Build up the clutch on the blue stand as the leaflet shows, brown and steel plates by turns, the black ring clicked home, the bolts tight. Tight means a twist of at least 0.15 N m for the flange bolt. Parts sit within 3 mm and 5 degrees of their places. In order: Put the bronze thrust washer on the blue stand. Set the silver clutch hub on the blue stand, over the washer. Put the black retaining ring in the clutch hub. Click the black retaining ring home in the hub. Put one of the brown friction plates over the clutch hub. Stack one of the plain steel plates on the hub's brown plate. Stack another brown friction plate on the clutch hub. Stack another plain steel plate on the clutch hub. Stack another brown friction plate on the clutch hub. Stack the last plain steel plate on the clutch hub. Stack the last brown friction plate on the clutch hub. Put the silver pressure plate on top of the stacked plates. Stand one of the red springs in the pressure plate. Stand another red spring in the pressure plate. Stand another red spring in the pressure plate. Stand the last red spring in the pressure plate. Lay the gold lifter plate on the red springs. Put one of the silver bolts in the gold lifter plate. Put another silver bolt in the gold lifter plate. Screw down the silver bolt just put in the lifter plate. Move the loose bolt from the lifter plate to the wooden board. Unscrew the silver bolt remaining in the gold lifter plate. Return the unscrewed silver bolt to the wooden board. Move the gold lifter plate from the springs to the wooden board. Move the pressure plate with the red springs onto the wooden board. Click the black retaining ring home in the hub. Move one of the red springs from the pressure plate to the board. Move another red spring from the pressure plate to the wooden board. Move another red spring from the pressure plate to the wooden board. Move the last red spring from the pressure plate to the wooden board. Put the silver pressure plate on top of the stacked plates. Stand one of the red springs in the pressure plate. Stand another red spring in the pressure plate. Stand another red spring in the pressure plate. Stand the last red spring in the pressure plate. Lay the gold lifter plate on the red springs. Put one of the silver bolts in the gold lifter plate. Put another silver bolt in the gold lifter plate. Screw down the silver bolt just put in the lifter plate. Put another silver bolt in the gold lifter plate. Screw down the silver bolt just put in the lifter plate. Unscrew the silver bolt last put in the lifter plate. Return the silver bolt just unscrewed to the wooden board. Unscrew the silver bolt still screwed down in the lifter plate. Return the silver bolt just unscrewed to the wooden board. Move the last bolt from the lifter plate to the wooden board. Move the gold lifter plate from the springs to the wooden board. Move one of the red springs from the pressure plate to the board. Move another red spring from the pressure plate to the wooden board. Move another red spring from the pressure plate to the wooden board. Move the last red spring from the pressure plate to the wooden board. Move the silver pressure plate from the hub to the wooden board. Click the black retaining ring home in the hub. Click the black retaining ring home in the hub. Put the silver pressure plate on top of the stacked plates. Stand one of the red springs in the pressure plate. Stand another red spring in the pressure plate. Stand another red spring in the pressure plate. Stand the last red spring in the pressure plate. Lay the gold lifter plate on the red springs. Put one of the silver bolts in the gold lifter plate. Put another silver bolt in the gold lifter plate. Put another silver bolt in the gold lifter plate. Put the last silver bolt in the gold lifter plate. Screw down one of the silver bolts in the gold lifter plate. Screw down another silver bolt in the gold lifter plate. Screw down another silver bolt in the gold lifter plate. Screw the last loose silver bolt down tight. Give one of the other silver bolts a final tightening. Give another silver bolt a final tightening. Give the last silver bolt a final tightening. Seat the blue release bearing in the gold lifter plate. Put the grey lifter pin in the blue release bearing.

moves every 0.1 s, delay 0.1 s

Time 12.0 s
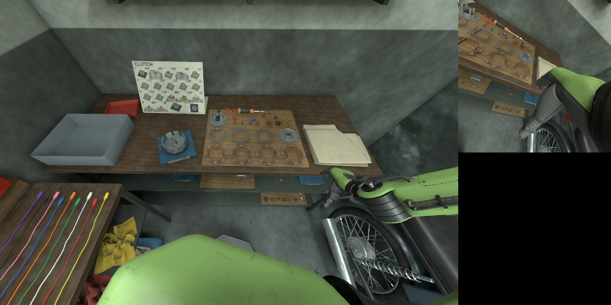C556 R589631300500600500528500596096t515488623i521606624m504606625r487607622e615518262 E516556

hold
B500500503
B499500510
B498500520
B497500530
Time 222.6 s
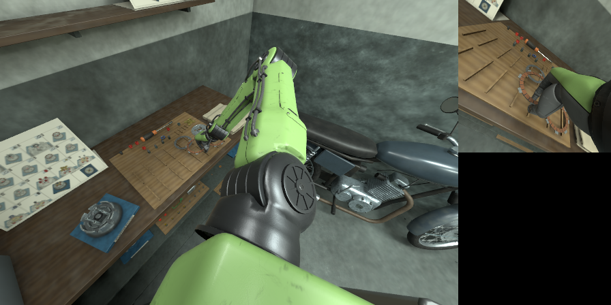C552 R471655375499600502422498563004t515533624i516559625m507545563r490543556e533548354 E434552

R501486499e496482501
R501495500e498493500
hold
hold
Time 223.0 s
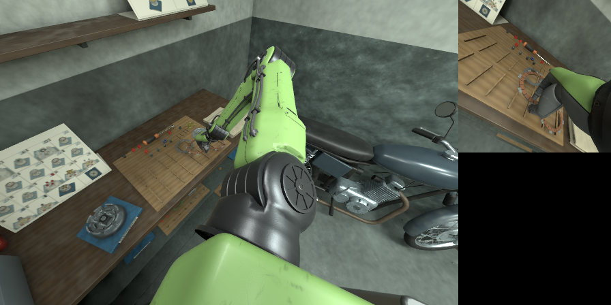C552 R471656375500600501422500563004t515533624i516559625m507545563r490543556e532548354 E434552

hold
hold
B500500501
B500500508
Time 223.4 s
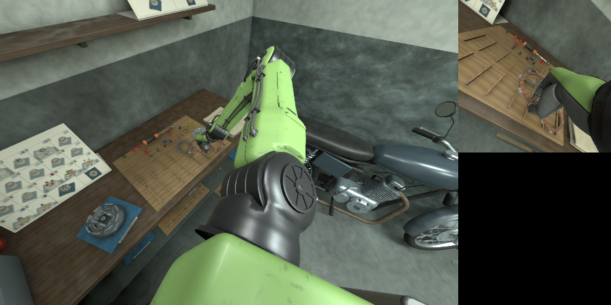C552 R471656375500600501422500563004t515533624i516559625m507545563r490543556e532548354 E434552

B500500519
B500500532
R498499499 B500500543
R497499499 B500500553
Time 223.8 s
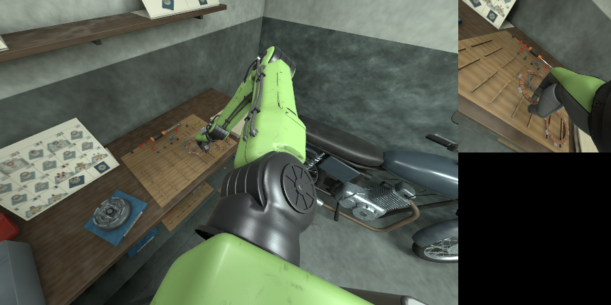C552 R471656375500600501422499563004t515533624i516559625m507545563r490543556e534548354 E434552

B500500561
B500500567
R500500499500499500500 B500500573
B500500576
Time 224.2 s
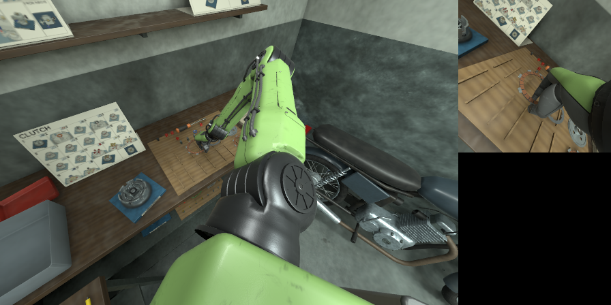C552 R471656374500600501422500563004t515533624i516559625m507545563r490543556e535547354 E434552

R499499499500500500500 B500500578
B500500578
B500500577
B500500573
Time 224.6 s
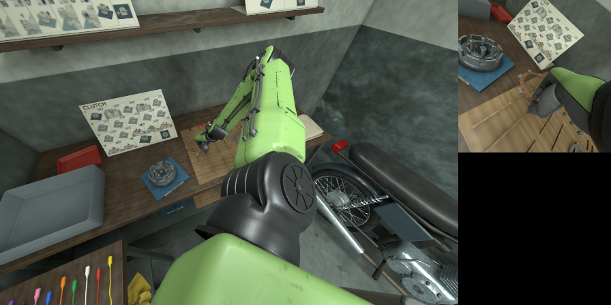C552 R470656374500600500422500563004t515533624i516559625m507545563r490543556e536547354 E434552

B500500568
B500500561
R501500500 B500500553
B500500543
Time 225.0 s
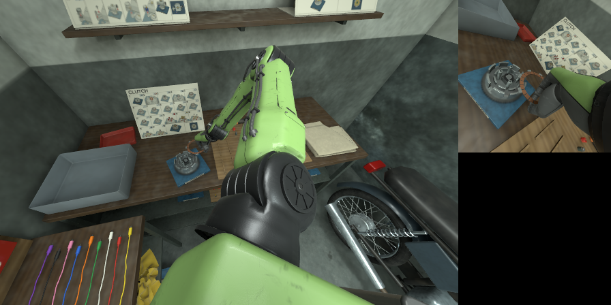C552 R471656374500600500422500563004t515533624i516559625m507545563r490543556e534547354 E434552

B500500532
B500500521
R501500500 B500500510
R502500501
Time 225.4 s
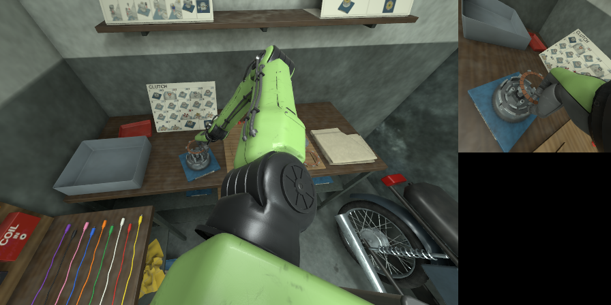C552 R471656374500600500422500563004t515533624i516559625m507545563r490543556e532547354 E434552

hold
hold
hold
hold
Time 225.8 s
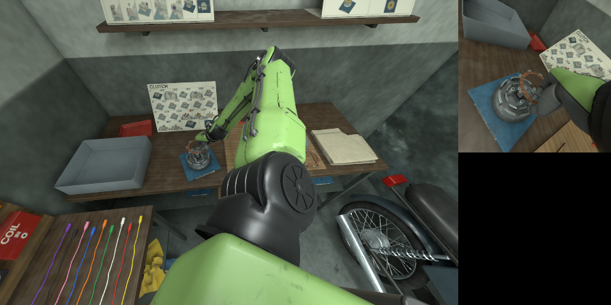C552 R471656375500600500422500563004t515533624i516559625m507545563r490543556e532548354 E434552

R499499501500496500500
R498498502500491500500
R497497504500487500500
R496495505500484500500
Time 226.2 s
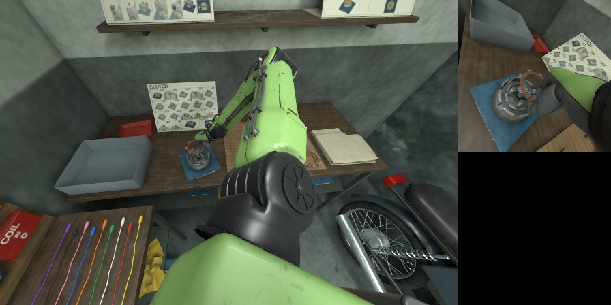C552 R470655375500600500417500555004t515533624i516559625m507545563r490543556e533548354 E434552

R497495505500482501500
R498494504500481501500
R499493504500482501500
R499492504500482500500
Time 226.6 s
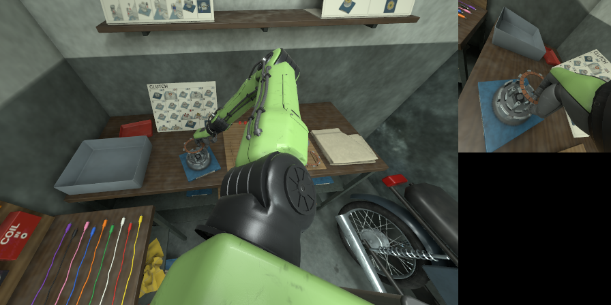C552 R469653378499600500405499531004t515533624i516559625m507545563r490543556e535549354 E434552

R500491503500482500500
R500491503500482500500
R501490502500482501500
R502489502500481501500
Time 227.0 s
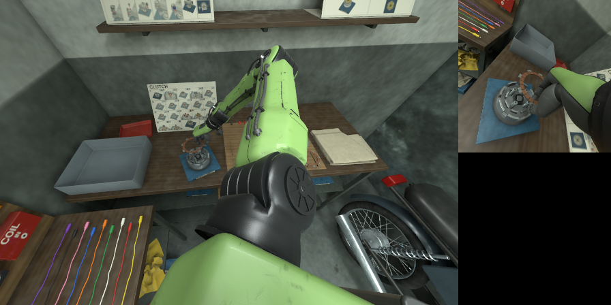C552 R469649379499600500400499504004t515533624i516559625m507545563r490543556e534547354 E434552

R503488502500481500500
R504488502500482500500
R503489501500484500500
R503489501500485500500
